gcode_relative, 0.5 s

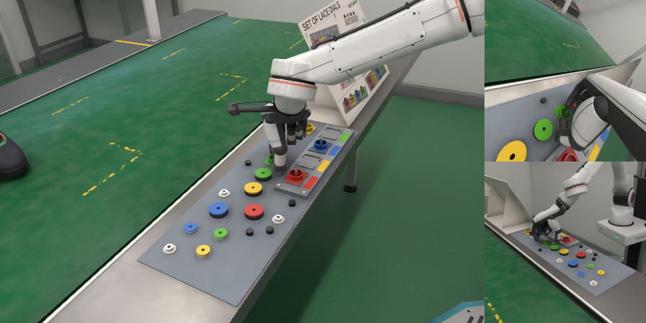R 690 176 4, -1 0 -100, 69 -72 0, 13, tips 24 41 154, 25 89 156, 9 61 98, -14 57 88, -30 57 79. Camera 183 839 551, 57 -61 -55, -76 -65 -6

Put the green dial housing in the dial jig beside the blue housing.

G91 G1 X-4.1 Y-15.8 Z33.8 A-1.0 B0.6 C12.1 S0.0
M100 (middle) 0.0 0.9 -2.4
M100 (ring) -1.0 0.3 -1.6
M100 (little) 0.0 0.7 -1.3
